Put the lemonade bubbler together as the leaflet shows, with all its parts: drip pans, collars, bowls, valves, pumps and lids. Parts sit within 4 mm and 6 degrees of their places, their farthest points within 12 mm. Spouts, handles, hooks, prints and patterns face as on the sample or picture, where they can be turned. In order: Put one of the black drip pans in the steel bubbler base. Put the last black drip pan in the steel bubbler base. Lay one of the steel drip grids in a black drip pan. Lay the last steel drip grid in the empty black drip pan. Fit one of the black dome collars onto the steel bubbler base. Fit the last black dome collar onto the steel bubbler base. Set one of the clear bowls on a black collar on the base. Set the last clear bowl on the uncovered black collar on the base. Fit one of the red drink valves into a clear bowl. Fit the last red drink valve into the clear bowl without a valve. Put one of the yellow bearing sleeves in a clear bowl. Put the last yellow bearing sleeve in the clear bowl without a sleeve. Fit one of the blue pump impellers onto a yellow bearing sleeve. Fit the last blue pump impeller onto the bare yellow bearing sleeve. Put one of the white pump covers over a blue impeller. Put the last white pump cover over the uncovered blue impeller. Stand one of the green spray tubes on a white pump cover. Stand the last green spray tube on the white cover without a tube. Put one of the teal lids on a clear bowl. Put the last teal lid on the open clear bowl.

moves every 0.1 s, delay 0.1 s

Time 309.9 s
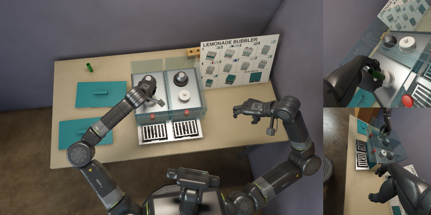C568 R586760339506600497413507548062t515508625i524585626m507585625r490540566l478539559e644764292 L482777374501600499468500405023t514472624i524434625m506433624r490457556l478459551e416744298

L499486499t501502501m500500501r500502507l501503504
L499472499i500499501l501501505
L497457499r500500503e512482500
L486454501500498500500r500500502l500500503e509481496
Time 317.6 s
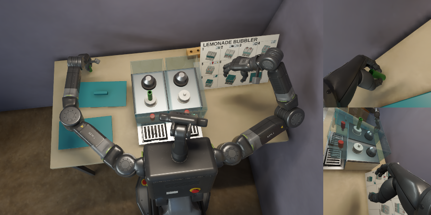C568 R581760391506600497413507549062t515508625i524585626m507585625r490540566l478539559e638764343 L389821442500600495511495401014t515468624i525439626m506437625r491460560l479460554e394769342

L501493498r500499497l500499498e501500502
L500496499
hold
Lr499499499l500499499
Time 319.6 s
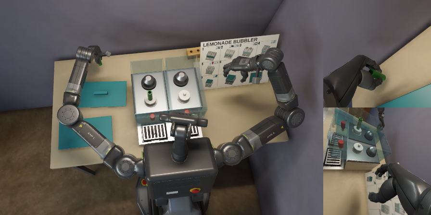C568 R581760391506600497413507549062t515508625i524585626m507585625r490540566l478539559e638764343 L413798440500600495503495400012t515467624i524440626m506438625r490457556l478458551e396758342

L543461492500504500500
L543461490500504500500
L542462488500504500500e512479506
L542461487500504499500e513479504
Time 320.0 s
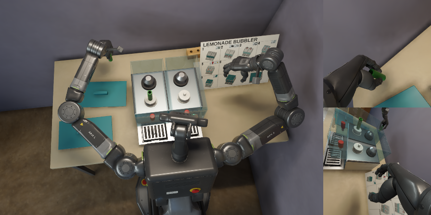C568 R581760391506600497413507549062t515508625i524585626m507585625r490540566l478539559e638764343 L431782437499600496498496400012t515467624i524440626m506438625r490457556l478458551e399750343

L542461486500504499500e514478504
L542462485500505500500
L541462484500504500500
L541463483500504500500
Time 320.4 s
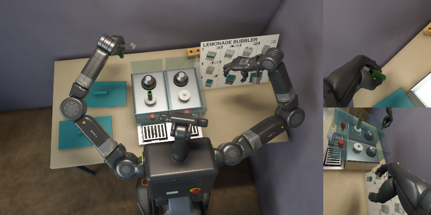C568 R581760391506600497413507549062t515508625i524585626m507585625r490540566l478539559e638764343 L451765429499600496491496401012t515467624i524440626m506438625r490457556l478458551e405741345

L542463481500504500500
L541464480500504500500
L541465479500504499500e521478502
L542467478500504499500e522478501
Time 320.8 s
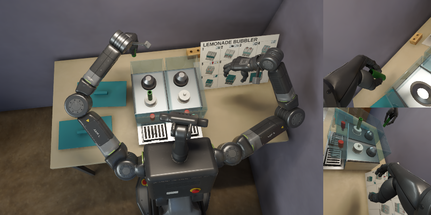C568 R581760391506600497413507549062t515508625i524585626m507585625r490540566l478539559e638764343 L466752422499600496486496401012t515467624i524440626m506438625r490457556l478458551e413732346

L543477474500504500500e519483501
L546488471500504500500e516487501
L547497468500504500500e515489501
L546499467500504499500e515489501
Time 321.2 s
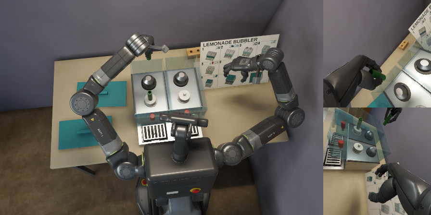C568 R581760391506600497413507549062t515508625i524585626m507585625r490540566l478539559e638764343 L486746410499600496480496402012t515467624i524440626m506438625r490457556l478458551e421726346

L546501466500505499500e517490502
L546502465500505499500t502478492e518489501
L544509465500504500500
L542514466500504500500
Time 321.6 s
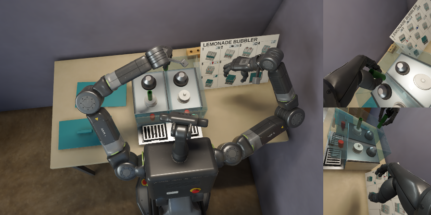C568 R581760391506600497413507549062t515508625i524585626m507585625r490540566l478539559e638764343 L507749394499600497473497404012t515467624i524440626m506438625r490457556l478458551e428721346

L539522467500503500500
L536528469500503499500
L531529472500503499500
L525525477500503499500e515498504
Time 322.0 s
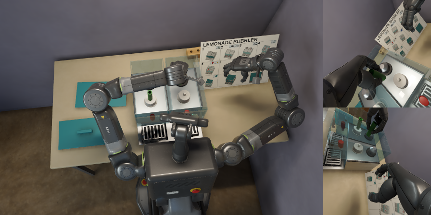C568 R581760391506600497413507549062t515508625i524585626m507585625r490540566l478539559e638764343 L521759383499600497469497405012t515467624i524440626m506438625r490457556l478458551e435720348

L516518485
L507511492
L501506497
L499501499499500500500
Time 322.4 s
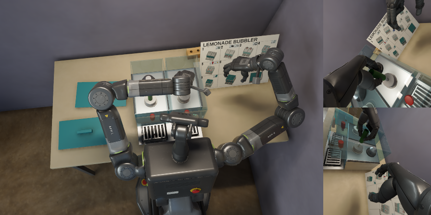C568 R581760391506600497413507549062t515508625i524585626m507585625r490540566l478539559e638764343 L525765379499600497468497405012t515467624i524440626m506438625r490457556l478458551e438720349

hold
hold
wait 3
L498499499
hold
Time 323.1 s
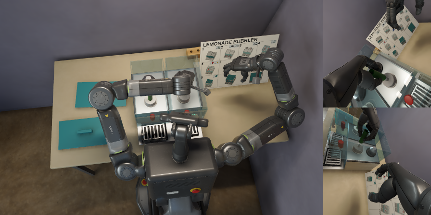C568 R581760391506600497413507549062t515508625i524585626m507585625r490540566l478539559e638764343 L525765379499600496468496405012t515467624i524440626m506438625r490457556l478458551e438720349

L498499499
hold
hold
hold
L498506498502500499500
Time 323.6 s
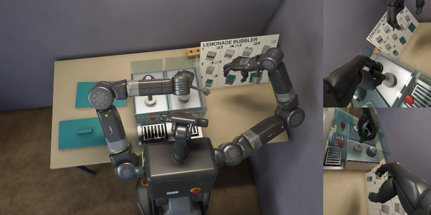C568 R581760391506600497413507549062t515508625i524585626m507585625r490540566l478539559e638764343 L525765379499600496468496405012t515467624i524440626m506438625r490457556l478458551e438720349

L497512497503500499500t501477492i497514495m500512495
L497514498502500499500t501477491m500512494
L498512498501500499500t502477491
L498510499
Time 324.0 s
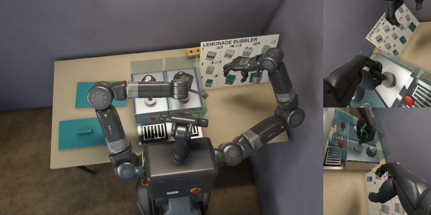C568 R581760391506600497413507549062t515508625i524585626m507585625r490540566l478539559e638764343 L524771379501600499468499405012t514467624i525441626m506438625r490457556l478458551e436722350

L499508499
hold
hold
hold
L499504498
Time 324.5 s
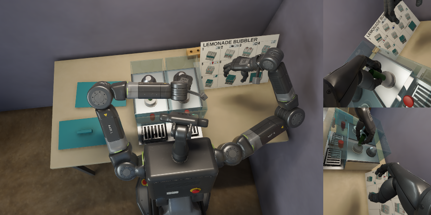C568 R581760390506600497413507549062t515508625i524585626m507585625r490540566l478539559e638764343 L524773379501600499468499405012t514467624i525441626m506438625r490457556l478458551e436722351

L499508498
L499512499
L499514499500500500500
L499514499
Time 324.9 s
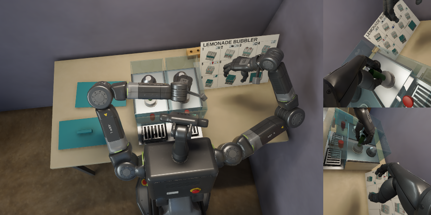C568 R581760390506600497413507549062t515508625i524585626m507585625r490540566l478539559e638764343 L524775379501600499468500405012t514467624i525441626m506438625r490457556l478458551e436724352

L499512499
L499510499t504476491m500511495
hold
Lt504475491i497511496m500510497
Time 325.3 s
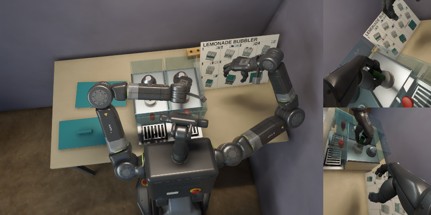C568 R581760390506600497413507549062t515508625i524585626m507585625r490540566l478539559e638764343 L524777379502600500468501405012t513468624i524442625m506439624r490457556l478458551e436724352

hold
hold
L498504498t502487496i499506498m500505498e501498499
L498500498t501500500i501500500m500500499
L499499499t500501500i500499500m500499499
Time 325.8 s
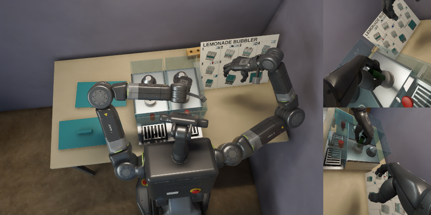C568 R581761391506600496413507549062t515508625i524585626m507585625r490540566l478539559e638764343 L524777379501600499468500405015t514469624i525441626m506438624r490457556l478458551e436723351

Lt500502500i499499500m500499500
Lt500502500i499498500m500498500
Lt500502500i500498500m500497500
L499499498t501504500i500492500m500494501r500500503l500501501
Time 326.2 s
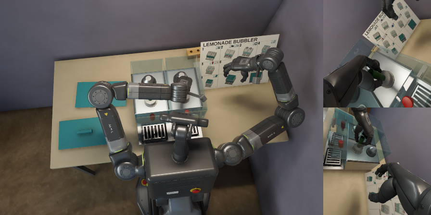C568 R581760391506600497413507549062t515508625i524585626m507585625r490540566l478539559e638764343 L524777379501600499468500405020t513472624i524438626m506435624r490457556l478458551e436723351

Lt501503500r500501504l500502505
Lt501501500i499496500m500498501r500502507l500501504
L499494499t501500500m500501500l500501502
L499486499r499499503l500500502
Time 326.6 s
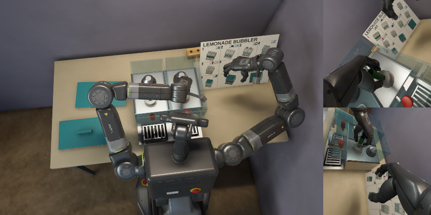C568 R581760391506600497413507549062t515508625i524585626m507585625r490540566l478539559e638764343 L524775379501600499468500405026t514474624i524433626m506432625r490459563l478460555e436723351

L498473499r500500502
L497458500r500500502
L486454501500499500500t500503500i500497500m500497500l501500502e493488486
L469461504500498500500r500501501
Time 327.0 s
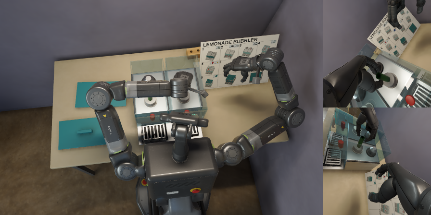C568 R581760391506600497413507549062t515508625i524585626m507585625r490540566l478539559e638764343 L522761379501600499469500405027t515475624i523432626m506432625r490459565l478460557e434719347

L454472507500496500500r500501501
L446481509500495500500l500500501
L445489510500495500500l500501501e462510484
L444496510500496501500e462513483
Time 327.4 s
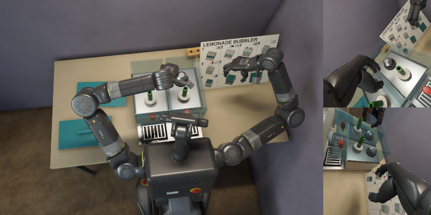C568 R581760391506600497413507549062t515508625i524585626m507585625r490540566l478539559e638764343 L498753384501600499475500403032t515477624i524430626m506430625r490460566l479461559e419722341

L444499509500496501500e463516483
L443500509500495500500e465519483
L443500509500495500500e468519482
L444501510500495501500e471519482
